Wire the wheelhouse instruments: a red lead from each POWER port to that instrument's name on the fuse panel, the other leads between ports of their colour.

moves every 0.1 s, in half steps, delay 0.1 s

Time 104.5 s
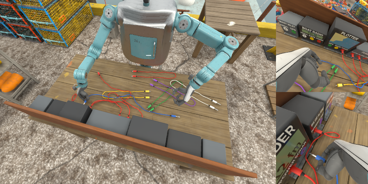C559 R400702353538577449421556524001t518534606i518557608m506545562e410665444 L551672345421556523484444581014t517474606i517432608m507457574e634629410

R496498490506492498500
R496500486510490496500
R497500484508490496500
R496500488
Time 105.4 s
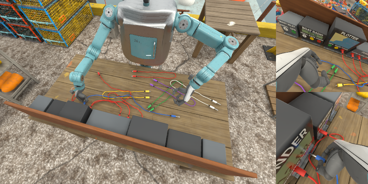C559 R400702350543579456420556522001t518534606i518557608m507545562e410661438 L551672345421556523484444581014t517474606i517432608m507457574e634629410

R494496492
R494496488
R496498486
R496500488
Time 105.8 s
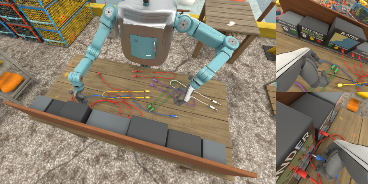C559 R398702348543579456420556522001t518534606i518557608m507545562e410660435 L551672345421556523484444581014t517474606i517432608m507457574e634629410

Rt501512493i503487492m500500501
Rt501515492i503485491
Rt501511494i503488493
hold
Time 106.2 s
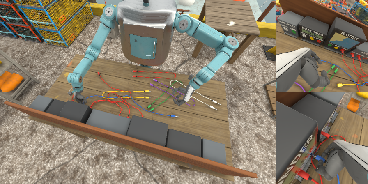C559 R398702347543579456420556522001t518534606i518557608m507545563e410659435 L551672345421556523484444581014t517474606i517432608m507457574e634629410

Rt501513492i503486491
R500500496t500510495i502489494m500500499
R498500492t501511494i503488493
R498500486498502502500t501513492i503486491
R499502480496502502500t502516491i504484489
R497502476496502502500t502518490i504482488m500500501
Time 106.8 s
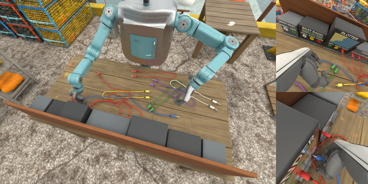C559 R398702346542578455420556523001t517535606i518557608m507545562e411659433 L551672345421556523484444581014t517474606i517432608m507457574e634629410

R497500476t503520488i505480486
R499498482496500500500t504522486i505478484
R498498488
hold
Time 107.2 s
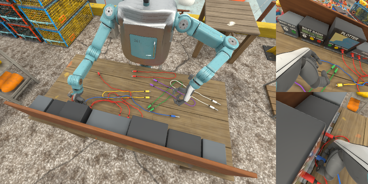C559 R398703343542578453421556522001t517535605i519557608m507545563e412658432 L551672345421556523484444581014t517474606i517432608m507457574e634629410

R500498494500500502500
R500498494
hold
hold
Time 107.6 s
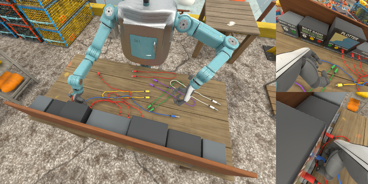C559 R398703343541578453420556523001t517535606i518557608m507545563e412658432 L551672345421556523484444581014t517474606i517432608m507457574e634629410

R498498490
R498496486
R499496480
R497496476
R497494478
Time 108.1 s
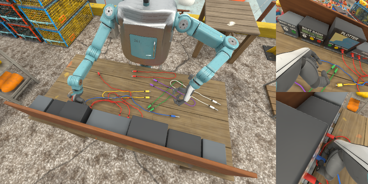C559 R397703341541578454420556523001t517535605i518557608m507545563e413657429 L551672345421556523484444581014t517474606i517432608m507457574e634629410

R499492478
hold
R499494480t505523485i506476483
hold
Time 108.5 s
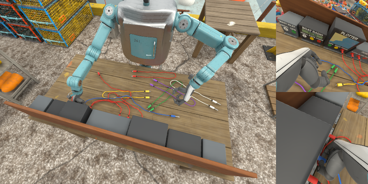C559 R397703341541578453420556523000t515536605i518557608m507545563e413656429 L551672346421556523484444581014t517474606i517432608m507457574e634629410

hold
R499494482498498500500
R498496488t506520488i505479485m500500501
R500498498t504510496i502490493m500499505
R500500502t503496500i500505498m500498508
Rt502491502i499510500m500500506
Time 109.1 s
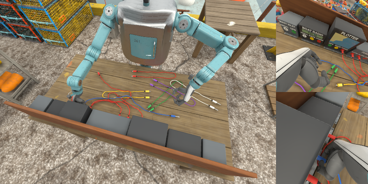C559 R397703341541578453420556522003t516534605i518560607m507543569e413657430 L551672345421556523484444581014t517474606i517432608m507457574e634629410

R500500500t502490502i499511500m500500503
Rm500500505
R500496504t500498500i500502500e492496504
R500488508i500499500
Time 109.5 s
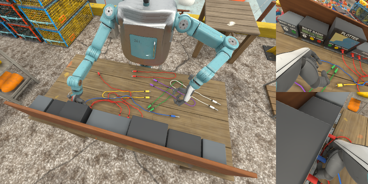C559 R397702341541578453420556522015t518526607i517569607m507543574e412657430 L551672345421556523484444581014t517474606i517432608m507457574e634629410

R505474518
R513460530500498500500
R533456531500488504500
R563466524502472510500
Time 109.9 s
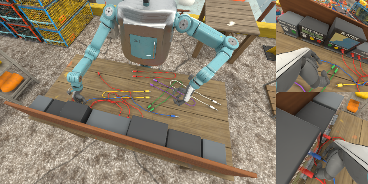C559 R402694347542579455418554517014t517526607i517568607m507543575e409659435 L551672345421556523484444581014t517474606i517432608m507457574e634629410

R592484513501458516500
R610496500497448518500
R620502494495442520500e518512497
R624502492493440520500e518508493
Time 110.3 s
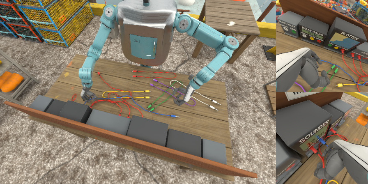C559 R423693348545584469411543488014t517526607i517567607m507543575e412662436 L551672345421556523484444581014t517474606i517432608m507457574e634629410

R624502492489438520500e520508491
R622502490487438518500
R624500490485440516500
R622500490483440515500
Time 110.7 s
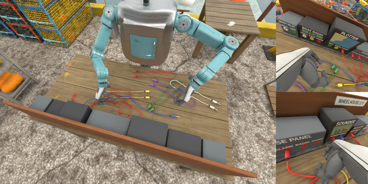C559 R452694347543588482423526441014t517526607i517567607m507543575e418664434 L551672345421556523484444581014t517474606i517432608m507457574e634629410

R624502492482438513500
R622504492480438509500e525502485
R622508492480440507500e525500483
R622510492478440505500e529500481
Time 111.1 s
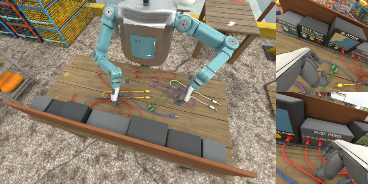C559 R479695345542590489456510411014t517526607i517567607m507543575e424664430 L551672345421556523484444581014t517474606i517432608m507457574e634629410

R606510494480446503500
R580506495486460500500
R548504496492476498500
R520502499496490498500
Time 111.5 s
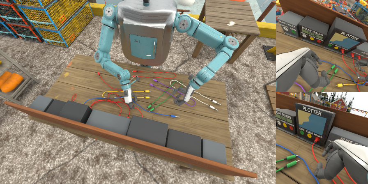C559 R493696344544589492480501402014t517526607i517567607m507543575e429664427 L551672345421556523484444581014t517474606i517432608m507457574e634629410

hold
R498502500500500500500
hold
B500501500
B500508500
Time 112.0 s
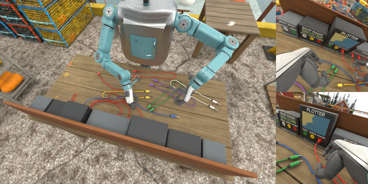C559 R494697344544589492481500402014t517526607i517567607m507543575e429664427 L551672345421556523484444581014t517474606i517432608m507457574e634629410

B501521500
B501535500
B501547501
B502555501
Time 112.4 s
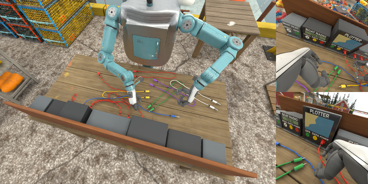C559 R504697341544589492481500402014t517526607i517567607m507543575e442664423 L562672342421556523484444581014t517474606i517432608m507457574e647629406

B502558500
B502557500
B501552500
B501543500
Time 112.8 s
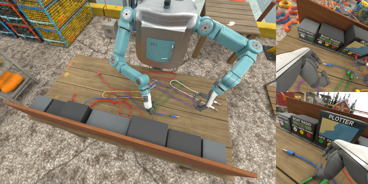C559 R529697333544589492481500402014t517526607i517567607m507543575e467664415 L587672334421556523484444581014t517474606i517432608m507457574e672629398

B501532500
B501518500
hold
hold
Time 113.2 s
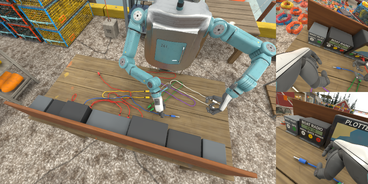C559 R541697329544589492481500402014t517526607i517567607m507543575e476664413 L599672330420556523484444581014t517474606i517432608m507457574e681629395

hold
hold
hold
hold
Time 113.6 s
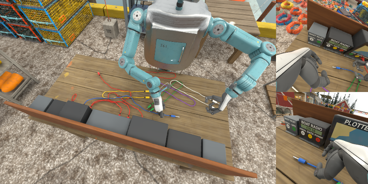C559 R540697330544589492481500402014t517526607i517567607m507543575e475664413 L598672331421556523484444581014t517474606i517432608m507457574e680629396

hold
R516514497
R536530493500498500500
R556548490500496500500
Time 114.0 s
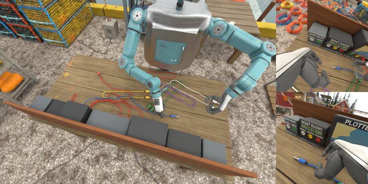C559 R543699329544589492481500402014t517526607i517567607m507543575e479665412 L598672331421556523484444581014t517474606i517432608m507457574e680629396

R566558488498494500500
R560556490
R542546493
R524530497
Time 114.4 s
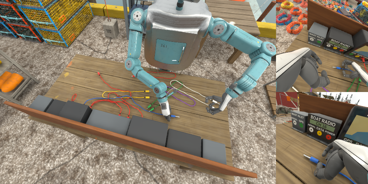C559 R556711327545589493484500401014t517526607i517567607m507543575e490667411 L598672331421556523484444581014t517474606i517432608m507457574e680629396

R510518498
hold
R500504500
hold
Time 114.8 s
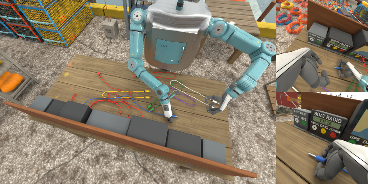C559 R557713327545589492484500401014t518526606i517567607m507543575e492667411 L598672331421556523484444581014t517474606i517432608m507457574e680629396

hold
Rt500505500i500495500
hold
Ri501495500
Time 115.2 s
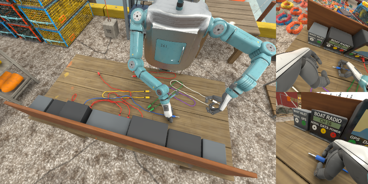C559 R557713327545589493484500401011t518528606i517565608m507543575e492667411 L598672331421556523484444581014t517474606i517432608m507457574e680629396

Ri501495500
Ri501495500
Rt499502500i500495500
Rt499503500i500495500
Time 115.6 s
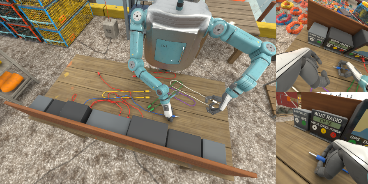C559 R557713327545589492484499401005t518531606i519559608m507543575e492667411 L598672331421556523484444581014t517474606i517432608m507457574e680629396

Ri499500500
Rt501508496i502493495m500500498
Rt502517491i504485490m500500497
Rt503522486i505479484m500500497
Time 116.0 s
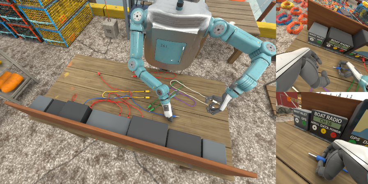C559 R557713327545589492484499401001t518534605i519557607m507543573e492667411 L598672331421556523484444581014t517474606i517432608m507457574e680629396

Rt502518490i504483489m500500497
R500498500t501515493i503485492m500500497
R500492500t501511495i502488494m500500497
R498474500t501509496i502490495m500500497
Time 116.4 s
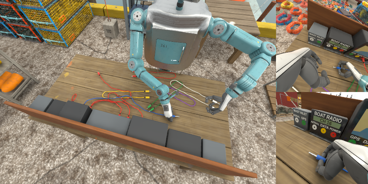C559 R557713327544589493484500401001t518535606i520557607m507544569e492667411 L598672331421556523484444581014t517474606i517432608m507457574e680629396

R498452500i501489494m500500497e482488489
R496432500
R494416500t501510495m500500497
R496418502
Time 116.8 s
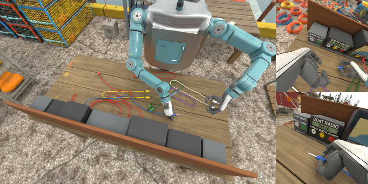C559 R556699327545589492484499401001t518534606i519557607m507544566e488664408 L598672331421556523484444581014t517474606i517432608m507457574e680629396

R496436500t501511494i502488494m500500497
R498462500t501510494i502489494m500501498
R498482500
Rt501510495
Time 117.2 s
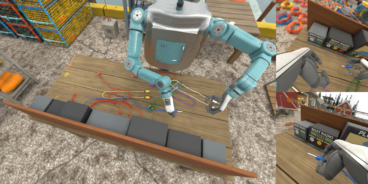C559 R556690327545589492484499401001t518534606i518557608m507544563e487662406 L598672331421556523484444581014t517474606i517432608m507457574e680629396

hold
hold
B500498500
B500493500
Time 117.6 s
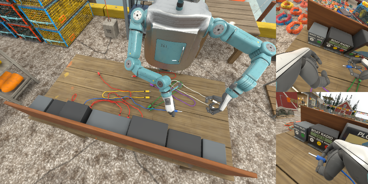C559 R556690327545589492484500401001t518534606i519557608m507545563e487662406 L598672331421556523484444581014t517474606i517432608m507457574e680629396

B500485500
B500477500
B500469500
B500462500
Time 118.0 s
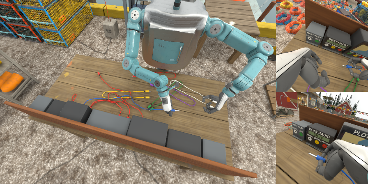C559 R548690329544589492484500401001t518534606i519557608m507545563e477662409 L591672333421556523484444581014t517474606i517432608m507457574e671629398

B500455500
B500449501
B500444501
B500440500
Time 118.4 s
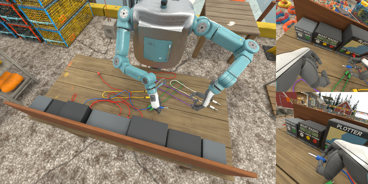C559 R528690335545589493484500401001t518534606i519557608m507545563e456662415 L570672338421556523484444581014t517474606i517432608m507457574e649629404

B500437500
B500434500
B500432500
B500432500
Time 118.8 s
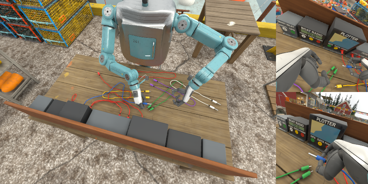C559 R500690342545589493484500401001t518534606i519557608m507545563e427662423 L542672346421556523484444581014t517474606i517432608m507457574e621629412

B500432501
B500433501
B500435500
B500439500
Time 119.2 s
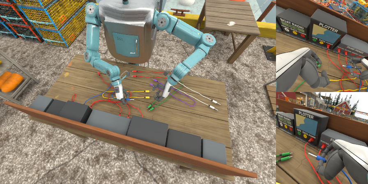C559 R471690351545589493485500401001t518534606i519557608m507545563e398662430 L513672354421556523484444581014t517474606i517432608m507457574e592629420

B500443500
B500448500
B500453500
B500460500
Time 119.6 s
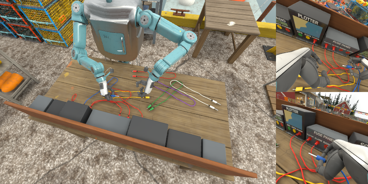C559 R444690358545589493485500401001t518534606i519557608m507545563e375662437 L486672362421556523484444581014t517474606i517432608m507457574e569629427

B500467500
B500474500
B500481501
B500490500
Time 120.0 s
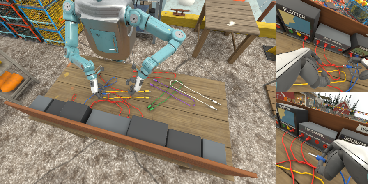C559 R433690361545589493485500401001t518534606i519557608m507545563e363662440 L475672365421556523484444581014t517474606i517432608m507457574e557629430

hold
hold
hold
hold
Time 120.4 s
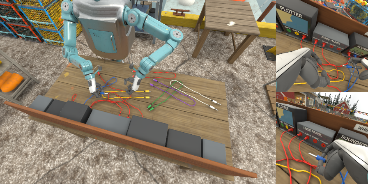C559 R432690361545589493485500401001t518534606i519557608m507545563e363662440 L474672365421556523484444581014t517474606i517432608m507457574e556629430

hold
hold
R482500505504510500500
R460498511508524500500
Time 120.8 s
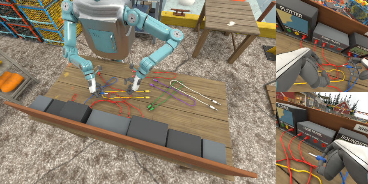C559 R431690362544589492482501402001t518534606i519557608m507545563e362662441 L474672365421556523484444581014t517474606i517432608m507457574e556629430

R433496518514540498500
R415496521518550497500
R403498525520556495500t502511494i502488493
R401496527520558493500t502514492i503486491e473512521
